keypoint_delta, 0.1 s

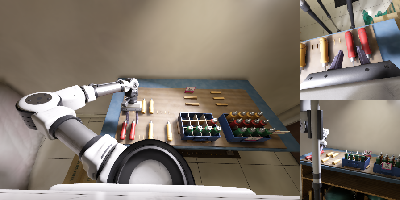R -106 578 280, -1 77 -64, -100 1 2, 42. Base. Camera 1450, 0 79 61, 100 0 0

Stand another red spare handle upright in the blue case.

R501509499498500501498500501 B500500500
